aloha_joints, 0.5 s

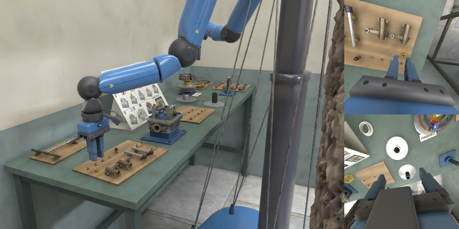R joints 20 28 81 0 -108 -20, 562 -393 265, 0 0 -100, 0 -100 0, 94. L joints 58 13 67 0 -80 -50, 304 574 66, 0 -1 -100, -14 99 -1, 20. Torso joints 845. Base. Camera -435 1143 484, 57 -76 -30, -80 -60 0
[1.015, 0.228, 1.162, 0.007, -1.396, -0.879, 0.21, 0.354, 0.481, 1.405, 0.000, -1.887, -0.354, 1.00, 0.845, 0.000, 0.000, 0.000]

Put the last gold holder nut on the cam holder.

[1.021, 0.254, 1.084, -0.001, -1.337, -0.841, 0.21, 0.353, 0.481, 1.406, -0.001, -1.887, -0.353, 1.00, 0.845, 0.000, 0.000, 0.000]
